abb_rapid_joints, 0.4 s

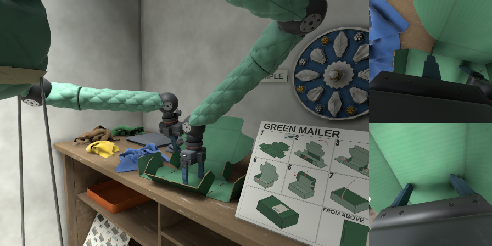R joints 77 51 -124 102 68 -49 -6, 626 -342 15, 0 0 -100, 92 -39 0, 96. L joints 54 5 -82 79 41 -77 52, 748 -239 102, 26 -10 -96, -38 -93 0, 0. Torso joints 936. Base. Camera -293 -523 379, 96 23 -15, 23 -97 1
T_ROB_R: MoveAbsJ [76.6,51.4,-124.4,101.8,67.6,-49.3,-5.8], vmax, fine, tool0;
T_ROB_R: g_MoveTo 95.5;
T_ROB_L: MoveAbsJ [53.9,4.6,-81.9,78.6,41.0,-76.7,52.0], vmax, fine, tool0;
T_ROB_L: g_MoveTo 0.0;
Set_torso [936.3];
Set_base [0.0,0.0,0.0];

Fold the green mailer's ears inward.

T_ROB_R: MoveAbsJ [75.9,51.0,-124.5,100.9,67.5,-48.6,-6.1], vmax, fine, tool0;
T_ROB_R: g_MoveTo 95.9;
T_ROB_L: MoveAbsJ [49.9,9.7,-85.9,88.2,26.5,-71.3,61.1], vmax, fine, tool0;
Set_torso [934.7];
Set_base [0.0,0.1,0.0];
